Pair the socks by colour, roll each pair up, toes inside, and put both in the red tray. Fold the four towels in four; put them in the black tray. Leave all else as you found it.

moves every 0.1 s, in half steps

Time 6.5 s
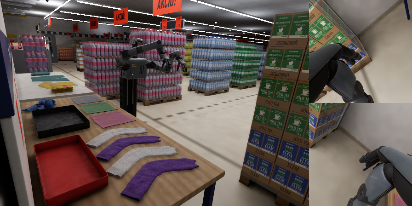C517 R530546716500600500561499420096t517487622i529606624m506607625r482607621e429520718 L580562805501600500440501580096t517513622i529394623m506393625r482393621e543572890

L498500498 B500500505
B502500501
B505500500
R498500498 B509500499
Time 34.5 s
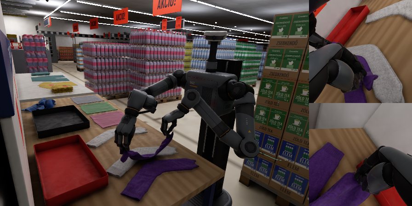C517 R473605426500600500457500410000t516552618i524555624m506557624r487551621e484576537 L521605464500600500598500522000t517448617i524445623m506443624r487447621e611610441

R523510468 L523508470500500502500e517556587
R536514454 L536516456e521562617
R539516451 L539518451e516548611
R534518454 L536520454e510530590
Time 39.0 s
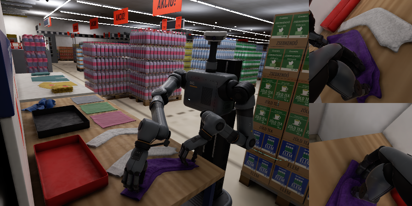C517 R488629397500600500458501409029t517524624i526570625m506570625r485570621e509570508 L545629442499600500598501522030t517477624i526430625m506430625r485430621e634624488

R498500498t500493500i501507500m500507500r499507500 L504500501t500506500i501494500m500494500r499494500e481502525
R496496497t500494500i501506500m500506500r499506500 L504498501t500506500i500495500m500495500r500495500e473502531
R498484500e485484505 L500484502e433502560
R499472506e469480512 L497474504t500503500r500497500e405496572
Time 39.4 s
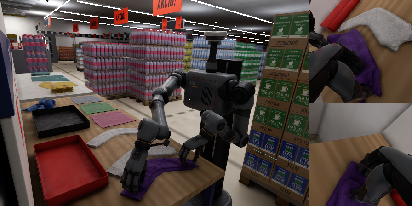C517 R488627396500600501458501409043t517517624i526577625m506577625r485577621e508568508 L546627442499600500598501522043t517483624i526424625m506424625r485423621e626624497

R496466509 L497480505500500498500i500499500e433494545
R496468509 L500494502
R499480504
R502492500
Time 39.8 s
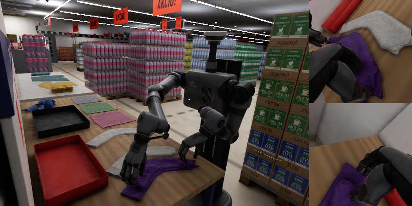C517 R487621398500600500457500409044t517516624i526577625m506577625r485578621e503565510 L546625443500600500598500522045t517484624i526423625m506423625r485422621e618623502

hold
hold
hold
hold
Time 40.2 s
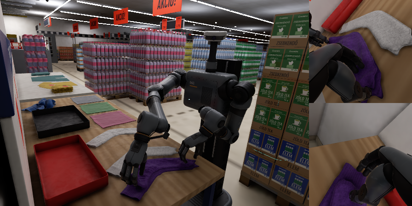C517 R487621398500600501458501409044t517516624i526577625m506577625r485578621e503565510 L546625443500600500598500522045t517484624i526423625m506423625r485422621e618623502

R493490515500502500500 L478486498e497506465
R483478531 L454472497e493512427
R475474542498502500500 L445468499e489510414
R475476542500502500500 L444470503e486504418
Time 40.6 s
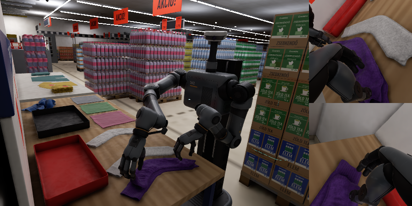C517 R484617403500600500456500410044t517516624i526577625m506577625r485578621e495565517 L538620442500600500598500522045t517484624i526423625m506423625r485422621e616625490

R475478544500502500500 L447472509e488500422
R475482544500502500500 L452478517e490496431
R470486547 L456484524e491494443
R466490548500502500500 L457490530e493492454
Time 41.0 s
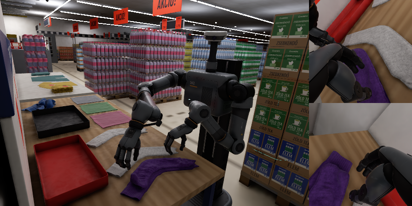C517 R478613413499600499455499411044t517516624i526577625m506577625r485578621e486564527 L527615446501600500598500522045t517484624i526423625m506423625r485422621e613624474

R463496552 L459494541e497492456
R460500553502504498500 L461498549e495490456
R455500558 L458500557e481494474
R453500562500502500500 L452500564e470492479
